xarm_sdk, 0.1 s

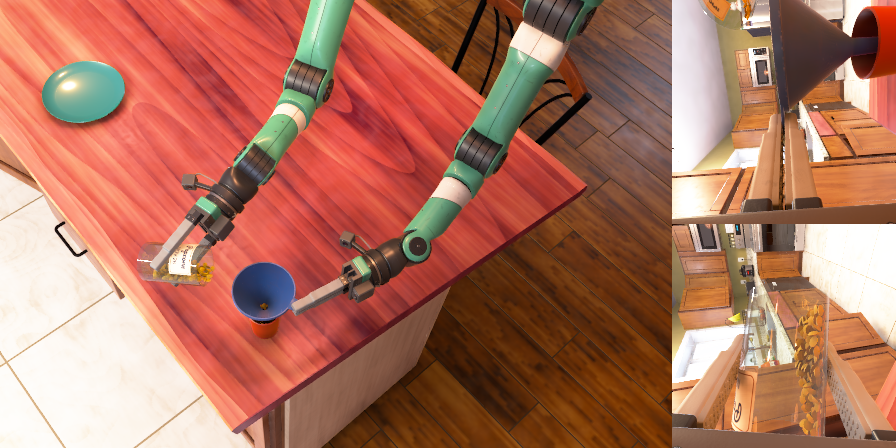R 643 -204 217, 96 -15 -24, -21 18 -96, 68. L 571 18 168, 86 -51 1, 1 0 -100, 1. Base. Camera 1049 264 1355, -48 -19 -86, -47 88 6
right.set_servo_cartesian([643.2, -203.9, 216.6, -103.8, 7.9, -100.9])
right.set_gripper_position(721)
left.set_servo_cartesian([570.8, 18.0, 168.0, -89.6, 0.2, -120.8])
left.set_gripper_position(14)
base.move(0.0, 0.0, 0.0)

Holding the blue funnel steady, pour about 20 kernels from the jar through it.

right.set_servo_cartesian([643.2, -203.9, 217.0, -103.8, 7.9, -100.9])
right.set_gripper_position(618)
left.set_servo_cartesian([571.3, 17.7, 166.0, -90.3, -0.3, -120.6])
left.set_gripper_position(0)
base.move(0.0, 0.2, 0.0)
